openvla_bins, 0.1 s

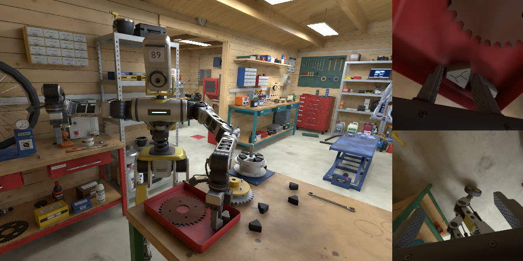R -625 32 929, -3 97 25, -58 -22 79, 110. L 68 300 689, -3 97 26, 38 -23 90, 45. Base. Camera 500, 3 -97 -26

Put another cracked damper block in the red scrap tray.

128 128 128 128 128 128 254 128 128 128 128 128 128 112 128 128 128
